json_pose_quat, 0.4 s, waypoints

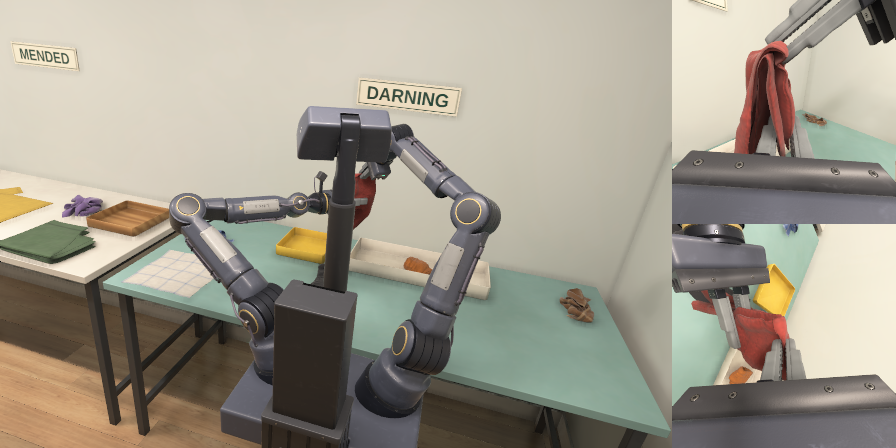R 488 64 483, 57 47 -68, 52 43 74, 5. L 482 59 397, 64 -77 0, -77 -64 0, 14. Base. Camera -789 -181 861, 89 22 -40, 28 -96 8
{"right": {"position": [0.488, 0.064, 0.483], "rotation": [0.170, 0.389, 0.828, 0.365], "gripper": 0.005}, "left": {"position": [0.482, 0.059, 0.397], "rotation": [0.301, 0.640, -0.300, 0.640], "gripper": 0.014}, "base": [0.000, 0.000, 0.000]}

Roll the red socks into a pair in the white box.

{"left": {"gripper": 0.009}}
